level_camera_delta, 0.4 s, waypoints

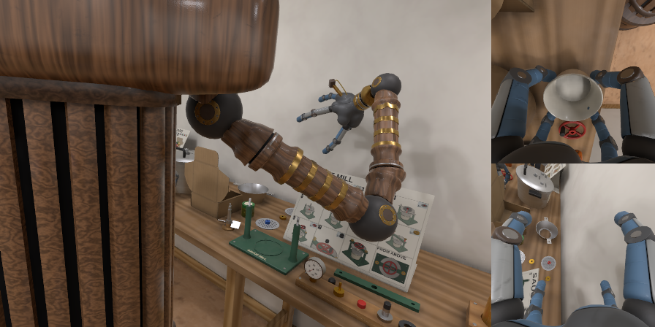R 314 93 1076, -37 50 78, 93 15 34, 195, tips 0 -110 179, 109 0 179, 0 109 179, -109 0 179. L -375 456 1218, 0 100 0, 10 0 -99, 96, tips 0 57 179, 57 0 179, 0 -58 179, -57 0 179. Base. Camera 1304, 2 25 97, 100 -8 0

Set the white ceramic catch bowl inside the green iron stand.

R500500500500500500500 L500400500500510500485t500489497i485500496m500516496r515500496
